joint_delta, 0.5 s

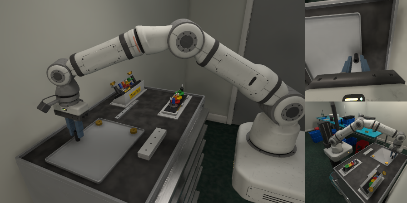R joints -25 51 58 0 70 -64, 695 290 36, 0 0 -100, 100 -3 0, 25. Torso joints 517. Base. Camera 207 726 457, 36 -81 -46, -92 -40 -2

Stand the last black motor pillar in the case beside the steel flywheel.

R500498497500505500475 B500500500
